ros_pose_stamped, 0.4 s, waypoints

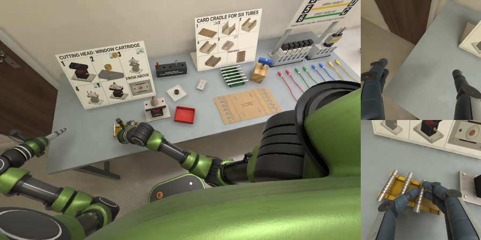R 492 138 37, 72 8 -69, 24 -96 14, 7, tips 0 -12 146, 12 11 147, -12 12 147. L 493 471 122, 60 21 -77, 35 -94 2, 126, tips 0 75 145, 12 -74 147, -12 -74 147. Base. Camera 92 -19 755, 43 -15 -89, -32 -95 0
right_pose: {position: {x: 0.4919, y: 0.1377, z: 0.0371}, orientation: {x: 0.908, y: 0.138, z: 0.396, w: 0.016}}
right_gripper: {position: 0.0070}
right_thumb: {thumb_x: 0.0000, thumb_y: -0.0125, thumb_z: 0.1458}
right_index: {index_x: 0.0115, index_y: 0.0112, index_z: 0.1470}
right_middle: {middle_x: -0.0115, middle_y: 0.0120, middle_z: 0.1472}
left_pose: {position: {x: 0.4932, y: 0.4714, z: 0.1220}, orientation: {x: -0.925, y: -0.172, z: -0.334, w: 0.054}}
left_gripper: {position: 0.1261}
left_thumb: {thumb_x: 0.0000, thumb_y: 0.0752, thumb_z: 0.1454}
left_index: {index_x: 0.0115, index_y: -0.0741, index_z: 0.1465}
left_middle: {middle_x: -0.0115, middle_y: -0.0741, middle_z: 0.1465}
base: {forward: 0.0000, left: 0.0000, turn_left: 0.000}

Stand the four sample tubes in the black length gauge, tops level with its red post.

right_pose: {position: {x: 0.4843, y: 0.1387, z: 0.0356}, orientation: {x: 0.908, y: 0.138, z: 0.396, w: 0.016}}
right_gripper: {position: 0.0047}
right_thumb: {thumb_x: 0.0000, thumb_y: -0.0114, thumb_z: 0.1457}
right_index: {index_x: 0.0115, index_y: 0.0111, index_z: 0.1469}
right_middle: {middle_x: -0.0115, middle_y: 0.0100, middle_z: 0.1462}
left_pose: {position: {x: 0.4931, y: 0.4712, z: 0.1222}, orientation: {x: -0.925, y: -0.172, z: -0.334, w: 0.053}}
base: {forward: 0.0000, left: -0.0001, turn_left: 0.000}
